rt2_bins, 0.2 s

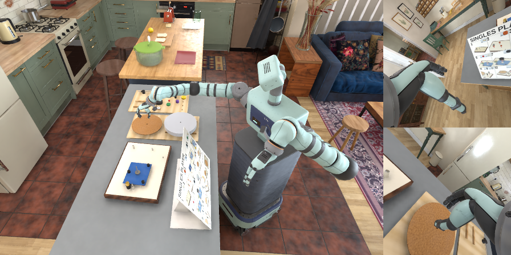R 652 -454 151, -1 -2 -100, 78 -62 1, 41, tips 13 13 104, 20 66 105, 5 66 105. L 503 336 387, -1 -1 -100, -98 -20 1, 81, tips 13 10 103, 18 -89 104, 3 -90 105. Base. Camera 963 662 1089, -37 -64 -68, -87 50 1

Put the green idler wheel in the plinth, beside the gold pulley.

0 125 127 129 128 128 128 125 128 128 128 128 128 128 128 128 128 125 126 130 128 128 128 0 128 128 128 128 128 128 128 128 128 108 121 109
